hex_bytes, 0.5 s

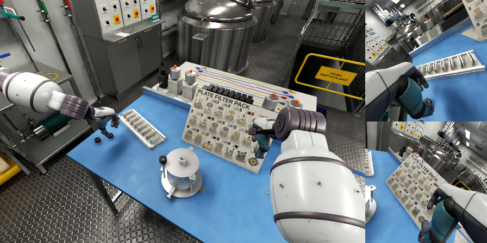R 283 522 430, 1 100 -1, 14 0 99, 20, tips 24 30 133, 25 86 135, 9 54 92. L -357 688 670, -1 100 0, -34 0 -94, 46, tips 22 -24 153, 30 -91 154, 5 -91 155. Base. Camera 773, 2 68 73, 100 -2 0

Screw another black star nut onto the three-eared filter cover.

800800800800800800D398008008008008008008008008007127A882A8008008009BB800800800800800800800800800800800800
